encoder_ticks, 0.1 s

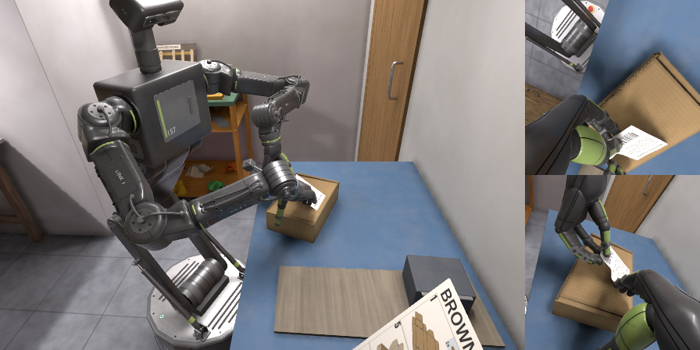R joints 59 24 -58 84 88 -75 -31, 474 -17 116, -16 6 -99, 14 99 4, 96, tips 15 -12 123, 21 106 124, 4 106 125, -12 107 121, -28 104 102. L joints 74 38 -83 125 62 -87 -97, 428 94 131, 79 -11 -60, 61 5 79, 0, tips 15 -42 124, 22 -52 125, 3 -55 124, -12 -50 122, -28 -52 109. Torso joints 428. Base. Camera 798 -650 694, -46 71 -54, 86 51 -6
2723,2326,1392,3008,3053,1192,1693,96,15,-12,123,21,106,124,4,106,125,-12,107,121,-28,104,102,2885,2475,1101,3467,2756,1064,948,0,15,-42,124,22,-52,125,3,-55,124,-12,-50,122,-28,-52,109,428,0,0,2048

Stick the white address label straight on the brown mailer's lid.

2778,2248,1352,2943,3028,1141,1740,96,15,-12,123,21,106,124,4,105,126,-12,107,122,-28,105,102,2858,2476,1080,3477,2716,1078,961,0,16,-51,120,21,-45,122,4,-52,123,-12,-50,122,-28,-52,109,428,0,0,2048
